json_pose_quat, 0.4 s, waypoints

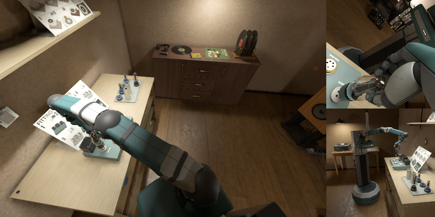R 509 341 1052, -12 10 -99, -65 -76 0, 30, tips 15 24 124, 21 68 125, 4 68 125. Base. Camera 12 142 1704, 61 -26 -75, -39 -92 0
{"arm": {"position": [0.509, 0.341, 1.052], "rotation": [0.026, -0.935, 0.345, 0.074], "gripper": 0.030, "thumb": [0.015, 0.024, 0.124], "index": [0.021, 0.068, 0.125], "middle": [0.004, 0.068, 0.125]}, "base": [0.000, 0.000, 0.000]}

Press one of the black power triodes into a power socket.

{"arm": {"position": [0.509, 0.341, 1.032], "rotation": [0.030, -0.934, 0.349, 0.069], "gripper": 0.015, "thumb": [0.018, 0.046, 0.117], "index": [0.020, 0.053, 0.121], "middle": [0.005, 0.061, 0.123]}}
